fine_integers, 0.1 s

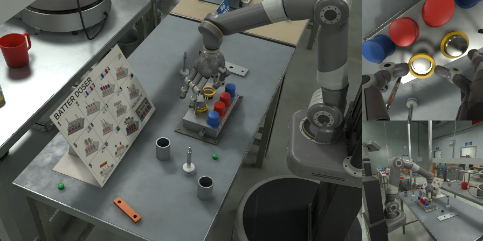R 490 -68 902, -1 0 -100, 71 70 -1, 46, tips 0 -37 160, 30 95 176, 0 32 160, -30 96 176. Base. Camera 352 1274 2017, 13 -71 -69, -98 -20 3
49039,-6816,90158,-12093,-28897,50,4576,0,-3707,15987,3035,9540,17572,0,3199,16040,-3034,9550,17594,0,0,0

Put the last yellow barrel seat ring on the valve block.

48944,-6830,89649,-12098,-28900,48,3093,0,-2506,15482,3034,9587,17552,0,1310,15240,-3034,9555,17588,-1,0,0
